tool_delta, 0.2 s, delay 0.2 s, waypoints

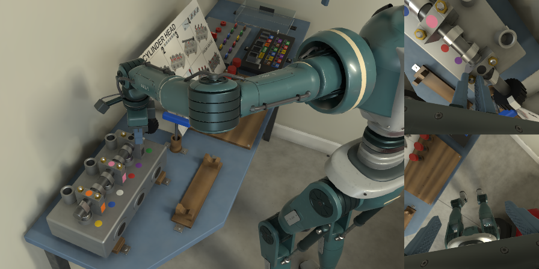R 442 526 1090, 0 100 0, 88 0 47, 110. L -114 774 729, 0 100 0, -17 0 98, 12. Base. Camera 942, 5 72 69, 100 -7 0

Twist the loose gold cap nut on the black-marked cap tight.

R500500500 L500500499500500501510 B500500500
